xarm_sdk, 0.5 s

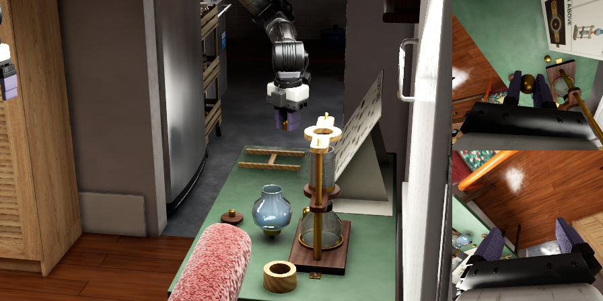R 537 12 379, 0 0 -100, 0 -100 0, 94. L 74 529 219, 0 -1 -100, 26 97 -1, 24. Base. Camera 1733 1199 845, -83 -42 -36, -44 90 -3
right.set_servo_cartesian([537.4, 12.3, 379.5, 180.0, 0.0, 0.0])
right.set_gripper_position(850)
left.set_servo_cartesian([73.9, 528.9, 218.7, -179.6, -0.2, 164.8])
left.set_gripper_position(220)
base.move(0.0, 0.0, 0.0)

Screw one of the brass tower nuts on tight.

right.set_servo_cartesian([537.3, 12.3, 379.3, 180.0, 0.0, 0.0])
left.set_servo_cartesian([138.9, 607.8, 294.3, -180.1, -0.1, 164.3])
left.set_gripper_position(117)
